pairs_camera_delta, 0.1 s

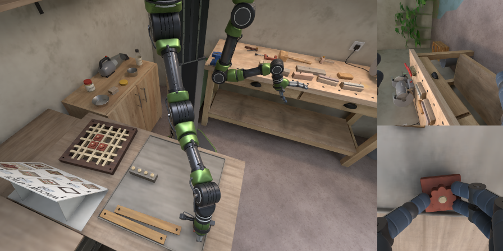R 46 428 747, -3 60 80, 13 -79 60, 24, tips 0 -20 145, 12 21 147, -12 21 147. L 684 -203 1138, 85 50 16, -43 50 75, 126, tips 0 75 145, 12 -74 147, -12 -74 147. Base. Camera 882, 4 -66 -75

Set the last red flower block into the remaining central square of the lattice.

R: position x=+0 y=-2 z=-2 rotation rx=+0.1 ry=+0.0 rz=+0.0 grip=-15 thumb thumb_x=+0 thumb_y=+15 thumb_z=-6 index index_x=+0 index_y=-12 index_z=-4 middle middle_x=+0 middle_y=-13 middle_z=-4 | L: position x=+0 y=+0 z=+0 index index_x=+0 index_y=+0 index_z=+0 middle middle_x=+0 middle_y=+0 middle_z=+0 | base forward=+0 left=+0 turn_left=+0.0
